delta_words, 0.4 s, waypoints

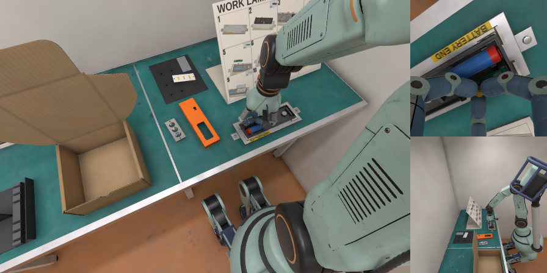R 159 514 320, 0 100 -2, -81 1 58, 6, tips 0 -10 132, 10 6 132, -10 5 132. Base. Head -25 63. Camera 547, 0 89 45, 100 0 0

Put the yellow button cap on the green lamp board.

R right 0 open 7t500497500i502502500m497502500 B500500500
